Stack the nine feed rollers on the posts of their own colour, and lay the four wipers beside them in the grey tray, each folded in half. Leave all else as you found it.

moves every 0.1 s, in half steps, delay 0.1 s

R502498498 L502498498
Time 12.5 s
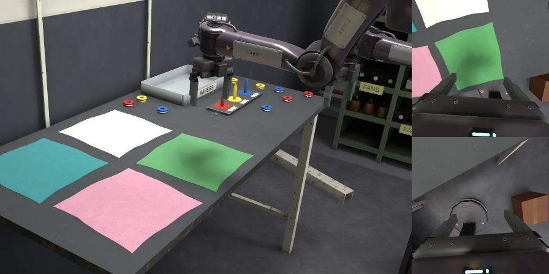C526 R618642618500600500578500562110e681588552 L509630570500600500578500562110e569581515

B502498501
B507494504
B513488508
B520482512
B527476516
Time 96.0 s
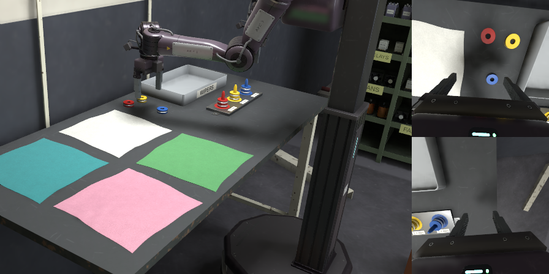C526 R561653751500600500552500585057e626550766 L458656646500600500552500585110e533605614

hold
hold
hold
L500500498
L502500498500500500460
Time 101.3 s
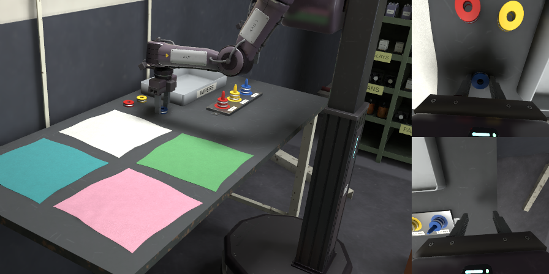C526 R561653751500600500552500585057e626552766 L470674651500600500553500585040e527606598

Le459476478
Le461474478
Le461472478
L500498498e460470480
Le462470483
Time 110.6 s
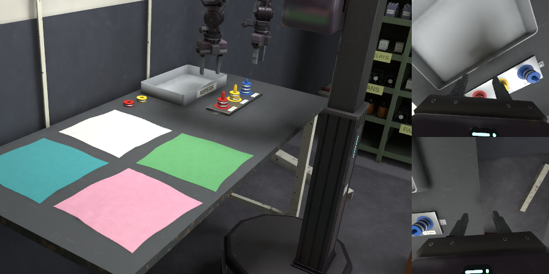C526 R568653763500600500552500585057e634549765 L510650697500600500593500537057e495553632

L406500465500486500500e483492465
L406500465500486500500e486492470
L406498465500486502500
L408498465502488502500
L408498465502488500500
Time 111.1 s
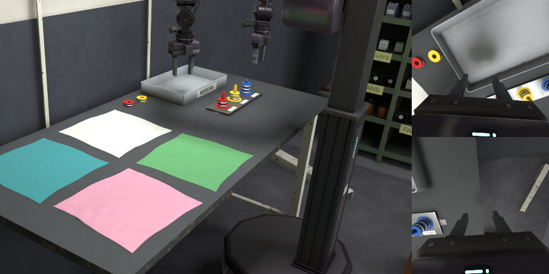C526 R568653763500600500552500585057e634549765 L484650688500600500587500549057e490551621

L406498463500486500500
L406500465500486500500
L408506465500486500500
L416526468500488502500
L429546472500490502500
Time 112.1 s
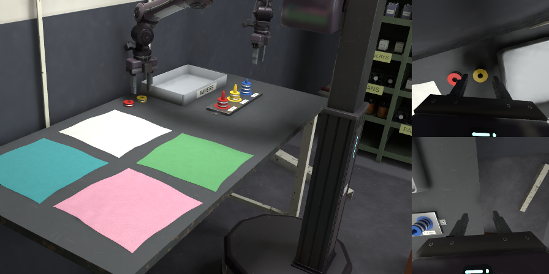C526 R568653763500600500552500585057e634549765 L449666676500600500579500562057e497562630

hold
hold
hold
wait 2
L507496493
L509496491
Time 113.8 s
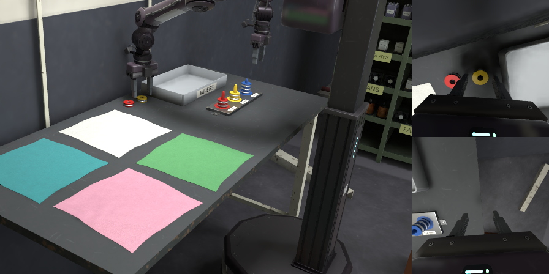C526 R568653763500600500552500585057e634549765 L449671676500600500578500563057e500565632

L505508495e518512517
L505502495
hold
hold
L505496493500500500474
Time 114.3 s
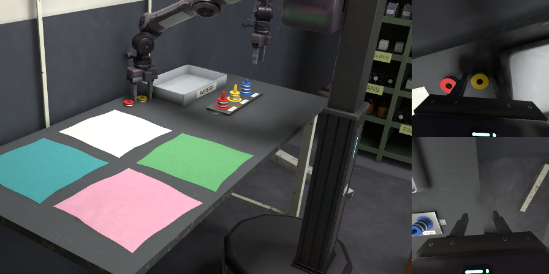C526 R568653763500600500552500585057e634549765 L449674676500600500578500563057e504569636

hold
hold
hold
hold
hold
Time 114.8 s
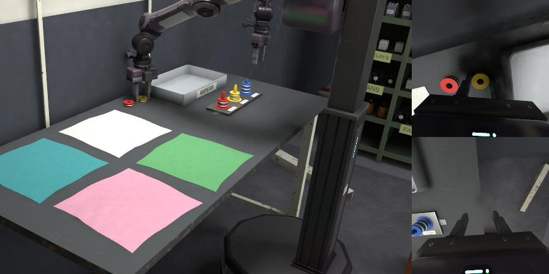C526 R568653763500600500552500585057e634549765 L449674676500600500578500563040e504569636

L505496495
hold
hold
L505486493
L505474493
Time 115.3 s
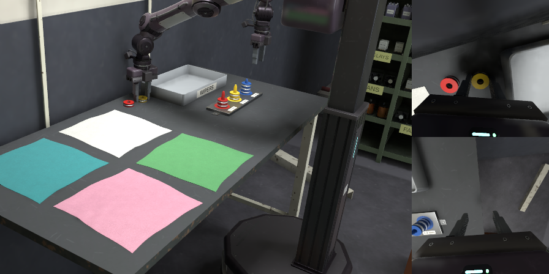C526 R568653763500600500552500585057e634549765 L449674676500600500578500563040e505569637

L505450495
L507428495
L511412495
L523410497
L550428503500506498500
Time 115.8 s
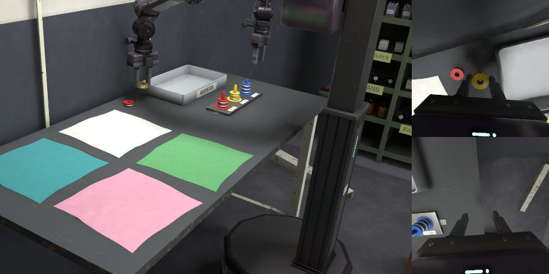C526 R568653763500600500552500585057e634549765 L450657676500600500578500563040e492557623

L576452509500510498500
L589476512500512500500e491484475
L593492513500514500500e495492489
L597500512500516498500
L597500512500516498500
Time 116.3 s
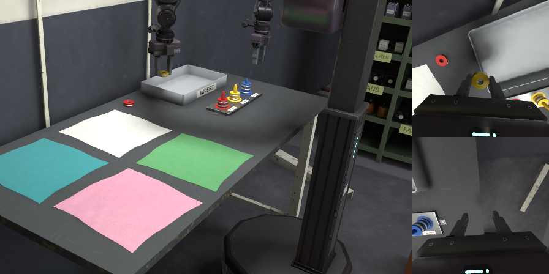C526 R568653763500600500552500585057e634549765 L471649679500600500584500554040e487550612

L595498513500516500500
L595498511500516500500
L595498511500514500500
L595498513500514498500
L595498513500514498500e511508534
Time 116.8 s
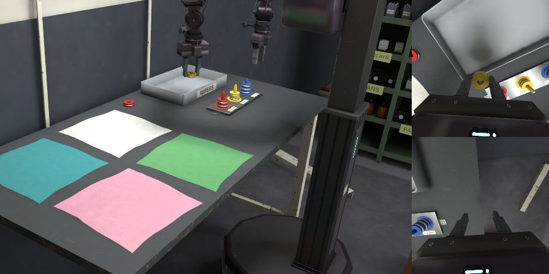C526 R568653763500600500552500585057e634549765 L497648683500600500591500542040e488553614

L595498511500516500500e513504538
L595500511500516500500e514494544
L595500513500514500500e517490551
L595498513500514500500e521498551
L593498511500514498500e525502552
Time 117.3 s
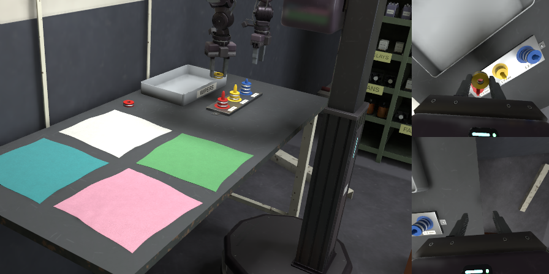C526 R568653763500600500552500585057e634549765 L523649687500600500596500528040e492553625

L580508509e527498552
L562518507e526502544
L534524503e518508527
L512522500
L502512498
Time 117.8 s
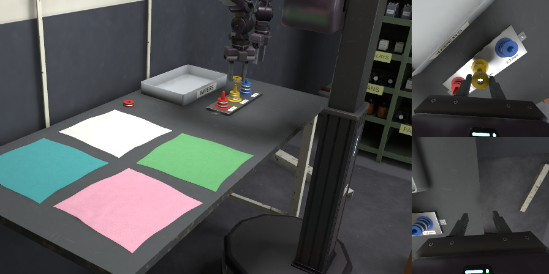C526 R568653763500600500552500585057e634549765 L540653690500600500597500524040e498553636

hold
L501498496
hold
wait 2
L498498498
L496500499
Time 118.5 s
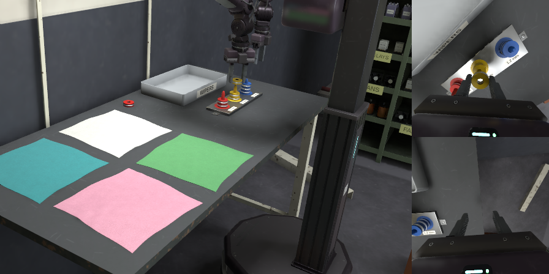C526 R568653763500600500552500585057e634549765 L540654690501600500597499524040e498554636

hold
hold
L502498498
L500500500500500502500
L498502500500502502500
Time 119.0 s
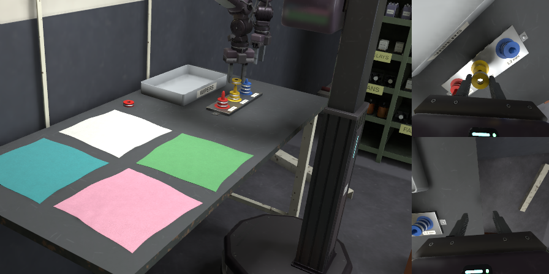C526 R568653763500600500552500585057e634549765 L539654690501600500597499524040e498554636

L500506498500502502500
L500508498
L500510498
L500510498
L501508496
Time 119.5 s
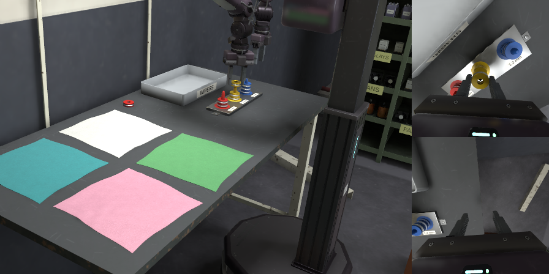C526 R568653763500600500552500585057e634549765 L539657690499600500597501523040e499556637

L501508496
L501510496
L500510498
L500510498
L500510498502500500500
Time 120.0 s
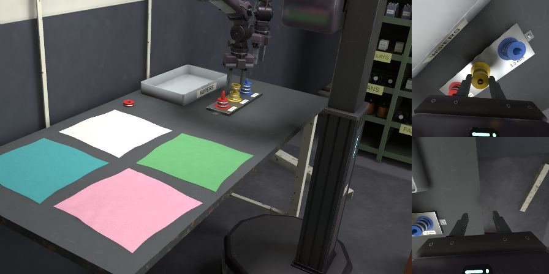C526 R568653763500600500552500585057e634549765 L539660690500600500597501523040e500557637

L500508498
L500508498
L500510498
L500510498
L500508498
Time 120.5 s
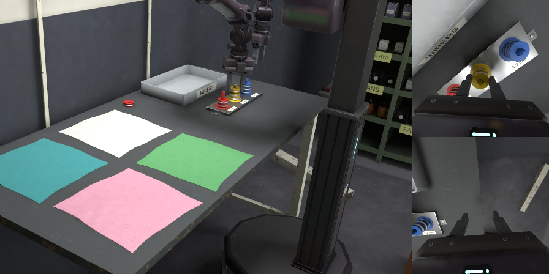C526 R568653763500600500552500585057e634549765 L539663690499600500597500523040e500559637

hold
hold
L500498498500500500517
hold
hold
hold
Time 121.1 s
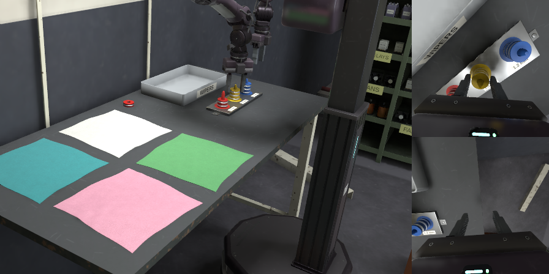C526 R568653763500600500552500585057e634549765 L539664690500600500597500523052e501560637

hold
hold
L500488498
L500474498
L500454498
L495440495e486464496
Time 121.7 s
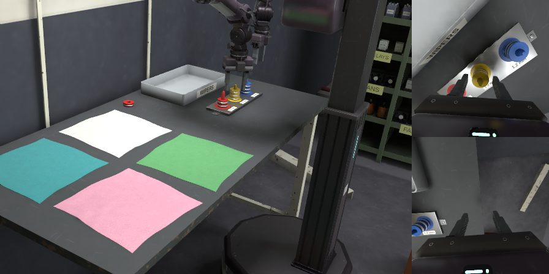C526 R568653763500600500552500585057e634549765 L539661691499600500597500523057e500558637

L463446487e477462479
L435462477e469468459
L415480472500496500500e468472451
L409494471500492500500
L405500471500490500500
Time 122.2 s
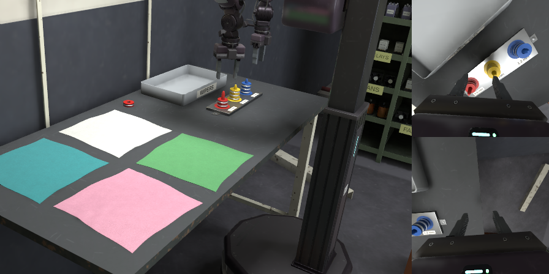C526 R568653763500600500552500585057e634549765 L527650687499600500597500524057e493549629

L407500471500488500500
L409498471500486500500
L409498471500486500500
L407500471500486500500
L407500471500486500500e493490475
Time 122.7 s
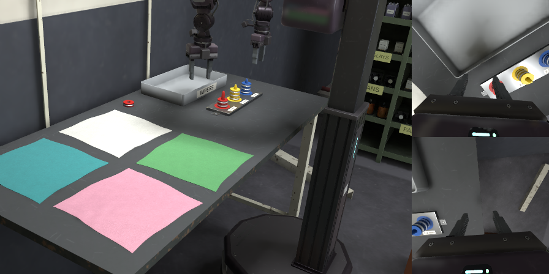C526 R568653763500600500552500585057e634549765 L501650680500600500594500535057e488547615

L407498471500486502500
L407498471500486502500
L409500471500486500500
L409498471500486500500
L409498471502488500500
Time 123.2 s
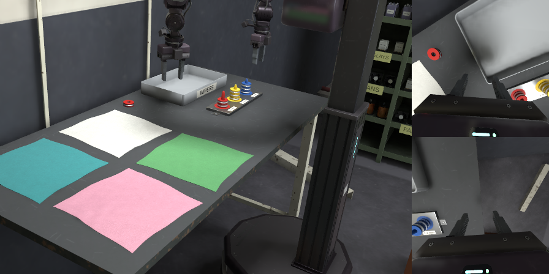C526 R568653763500600500552500585057e634548765 L475650672500600500588500547057e486545608

L409498471502488500500
L407502469500486500500
L411508471500486502500
L421528475500488502500
L432548478500490500500
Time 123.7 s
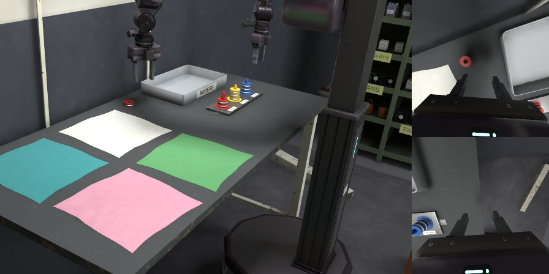C526 R568653763500600500552500585057e634548765 L449651665500600500581500558057e487547610

L458562484500494500500e531556569
L481564491e536560562
L495548495e534552549
L500528498
L503512496
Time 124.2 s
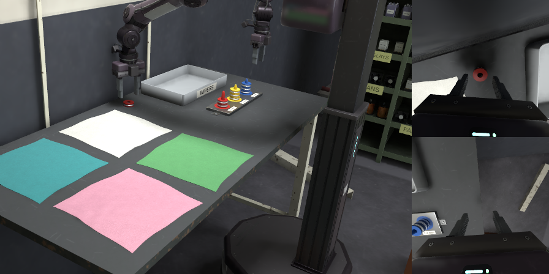C526 R568653763500600500552500585057e634549765 L438666662501600500579500562057e494561624

hold
hold
hold
hold
L507500495
L507506493
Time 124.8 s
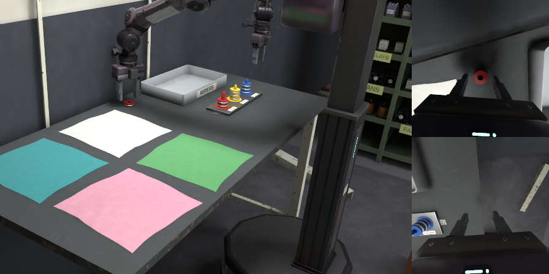C526 R568653763500600500552500585057e634549765 L438668662500600500579500562057e496563627

L509518493500498500500
L509524493
L509520495
L505510493
hold
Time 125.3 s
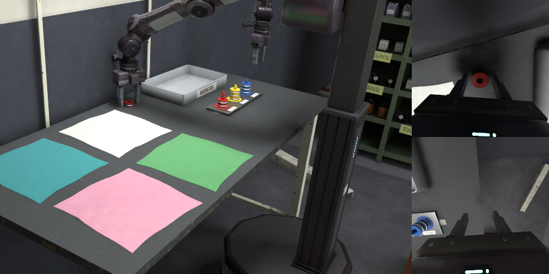C526 R568653763500600500552500585057e634549765 L438673662500600500578500563057e500568630

hold
hold
L507498495502500502474
hold
L505496495500500500500
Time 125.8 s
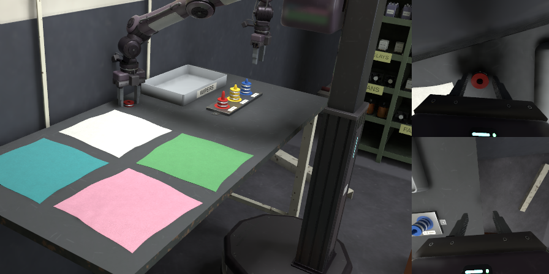C526 R568653763500600500552500585057e634549765 L439674662499600500578500563057e500569629

hold
hold
hold
hold
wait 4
L505486493
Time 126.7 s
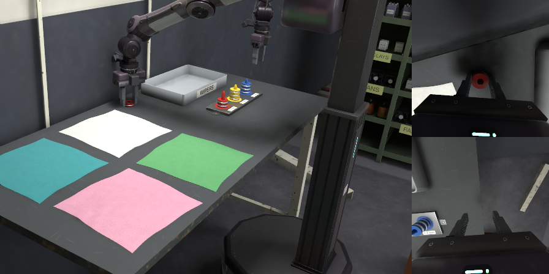C526 R568653763500600500552500585057e634549765 L438674662500600500578500563039e500569630

L505472493
L505448495
L509426495
L517408494
L533408496e464434438
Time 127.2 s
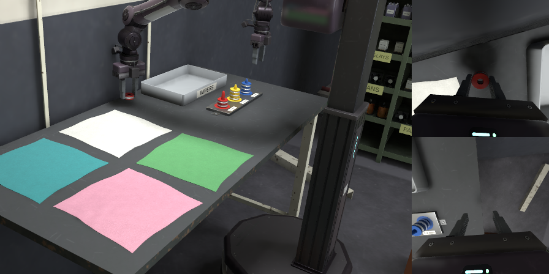C526 R568653763500600500552500585057e634549765 L438664662499600500578501563039e492560620

L562430503500506498500e478448442
L588458506500512498500e487468448
L600480508500514498500
L604494506500514498500
L604500506500512500500
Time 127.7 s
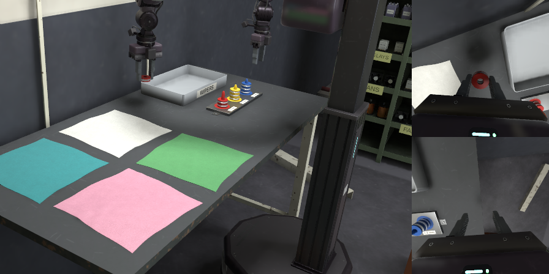C526 R568653763500600500552500585057e634549765 L456648663499600500582500557039e485547602

L602500506500512500500
L602500506498514498500e500500498
L604500506500514498500e501504510
L604498506500514500500e501504508
L602498506500514500500
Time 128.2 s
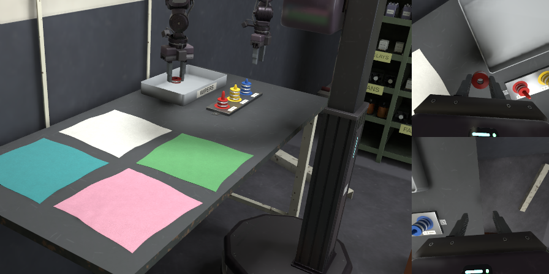C526 R568653763500600500552500585057e634549765 L484649665499600500588501547039e485548598

L602500504500514498500
L600498506500512498500
L600498506500512500500
L600502506500512500500e506512543
L586510504500508498500
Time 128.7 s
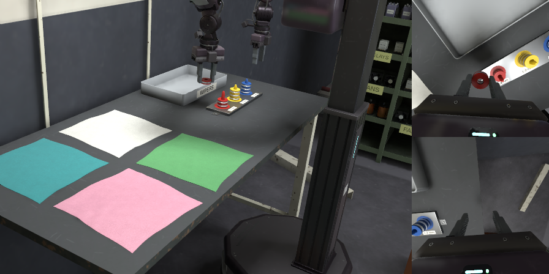C526 R568653763500600500552500585057e634549765 L511648667499600500594500535039e486551604

L568518503
L540522500
L514522498500500500500
L501514496
hold
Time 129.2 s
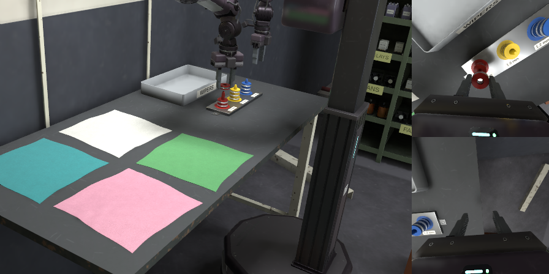C526 R568653763500600500552500585057e634549765 L527653668500600500595500532039e489556612

hold
hold
hold
L500500500
L498504502
L498508500
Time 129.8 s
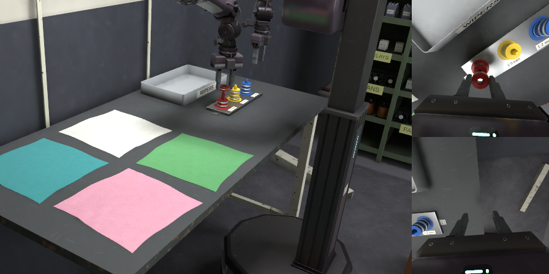C526 R568653763500600500552500585057e634549765 L526654668500600500595500532039e489557612

L500510498
L500510498
L501510496
L503510496
L502510498
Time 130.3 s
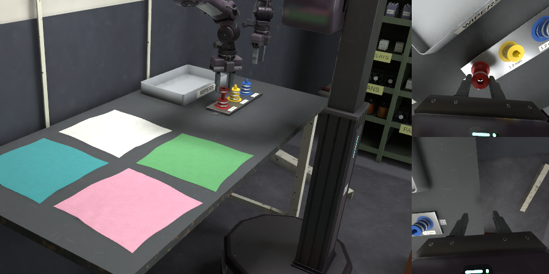C526 R568653763500600500552500585057e634549765 L526657669500600500595500532039e489558612

L500508498
L498508498
L500510498
L501510496
L501510496
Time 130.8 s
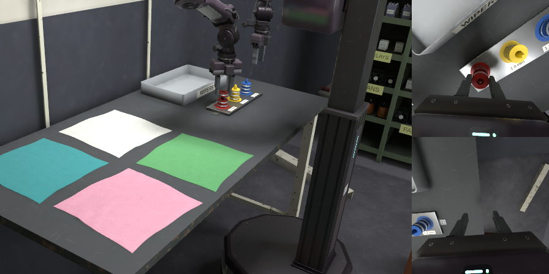C526 R568653763500600500552500585057e634549765 L526660669500600500595500532039e490560612

L500510498
L502508498
L500508498
L501506496
hold
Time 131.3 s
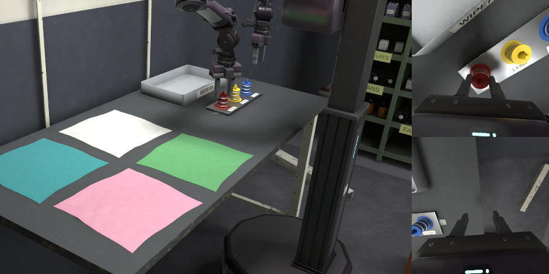C526 R568653763500600500552500585057e634549765 L526663669500600500595500532039e490562613

hold
L500498498500500502517
hold
hold
hold
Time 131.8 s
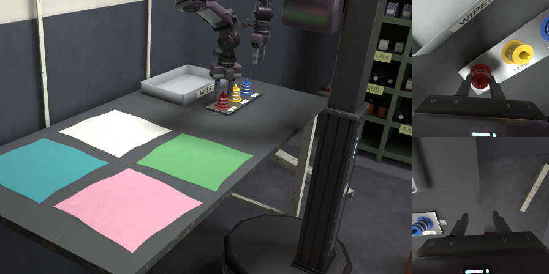C526 R568653763500600500552500585057e634549765 L526664669499600500595501532039e490562613

hold
hold
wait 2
R497498494500496500500 L502496498
R489498488500492500500 L502488498
R478496483500484500500 L500476498e494482501
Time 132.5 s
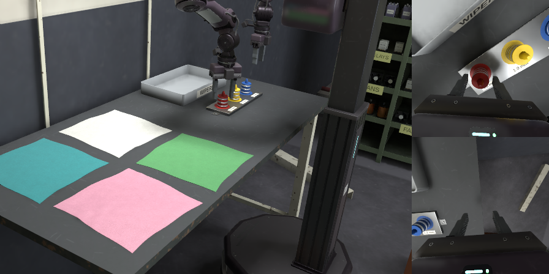C526 R568653763500600500551500586057e634549765 L526663669499600500595501532056e490562613

R469496475500476500500 L501466496
R460496470500468500500 L499458496
R454496465502466500500 L496454497
R453496463502464500500 L488458502500504498500
R455496463500464500500 L475468505500508500500
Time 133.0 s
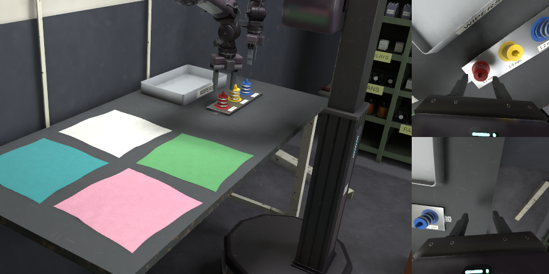C526 R559653756500600500529500596057e625551766 L526654669499600500595501532056e489556612

R454496465500464500500 L463482505500516500500
R454496465500464500490 L454494508500526500490
R454496465500464500500 L453500508500530500500
R455496463500466500500e442502494 L454500508500530500500e498482500
R455496463500466500500 L454500508500528500500e497478504
